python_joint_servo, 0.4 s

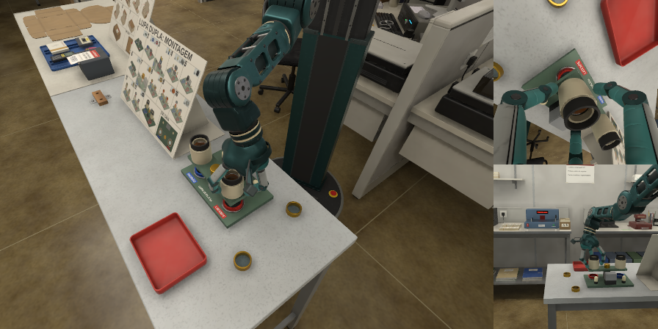R joints 1 47 34 24 -84 81, 606 -3 101, 3 -28 -96, 9 -96 28, 64, tips 0 -41 153, 35 20 152, -35 20 153. Torso joints 829. Base. Camera 944 221 588, -60 -33 -73, -50 87 1
arm.servo_j([0.012, 0.821, 0.595, 0.414, -1.475, 1.411])
arm.gripper.move(0.064)
arm.move_thumb(0.000, -0.041, 0.153)
arm.move_index(0.035, 0.020, 0.152)
arm.move_middle(-0.035, 0.020, 0.153)
torso.move(0.829)
base.move(0.000, 0.000, 0.000)

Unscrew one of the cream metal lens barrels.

arm.servo_j([0.015, 0.797, 0.646, 0.366, -1.208, 2.106])
arm.gripper.move(0.054)
arm.move_thumb(0.000, -0.034, 0.152)
arm.move_index(0.030, 0.017, 0.152)
arm.move_middle(-0.029, 0.017, 0.152)
